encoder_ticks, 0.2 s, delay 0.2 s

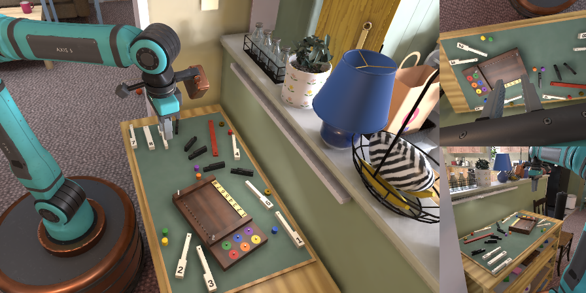R joints -4 -13 98 1 95 -40, 513 35 345, 1 2 -100, -70 71 0, 26. Camera 805 -502 863, -19 70 -68, 95 31 5
2003,1896,3161,2060,3124,1589,26

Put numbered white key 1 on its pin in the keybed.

2000,1962,3160,2082,3024,1821,30
